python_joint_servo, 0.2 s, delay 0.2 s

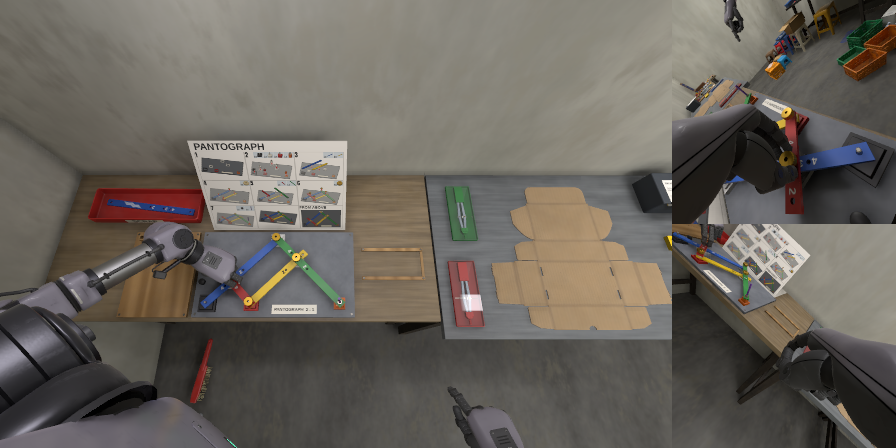R joints -38 27 131 41 -57 -34, 251 -269 166, 0 0 -100, 70 71 0, 0, tips 33 78 95, 26 110 121, 5 40 64, -11 37 59, -27 36 54. L joints -32 43 97 83 -58 -96, 189 398 49, 2 1 -100, -19 98 0, 17, tips 15 -30 124, 22 -63 124, 5 -61 125, -12 -43 56, -28 -40 51. Torso joints 623. Base. Head 35 68. Camera 207 33 939, 31 22 -93, 57 -82 0
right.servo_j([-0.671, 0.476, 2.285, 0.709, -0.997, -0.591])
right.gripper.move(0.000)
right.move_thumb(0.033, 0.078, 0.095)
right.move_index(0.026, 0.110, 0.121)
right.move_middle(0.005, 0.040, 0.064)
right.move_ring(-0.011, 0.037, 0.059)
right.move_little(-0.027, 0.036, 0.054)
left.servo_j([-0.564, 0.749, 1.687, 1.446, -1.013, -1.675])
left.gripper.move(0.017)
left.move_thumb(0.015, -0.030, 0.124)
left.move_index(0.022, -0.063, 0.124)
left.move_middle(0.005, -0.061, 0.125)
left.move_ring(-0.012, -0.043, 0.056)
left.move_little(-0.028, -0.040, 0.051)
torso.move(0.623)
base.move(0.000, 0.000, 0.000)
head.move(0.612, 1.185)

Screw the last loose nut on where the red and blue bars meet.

right.servo_j([-0.672, 0.479, 2.285, 0.711, -0.995, -0.589])
right.move_thumb(0.033, 0.078, 0.094)
right.move_middle(0.005, 0.040, 0.065)
left.servo_j([-0.285, 0.529, 1.587, 1.001, -1.741, -2.325])
left.gripper.move(0.002)
left.move_thumb(0.018, -0.059, 0.113)
left.move_index(0.021, -0.050, 0.120)
left.move_middle(0.005, -0.047, 0.118)
left.move_ring(-0.012, -0.042, 0.056)
left.move_little(-0.027, -0.039, 0.051)
base.move(0.000, 0.000, 0.001)
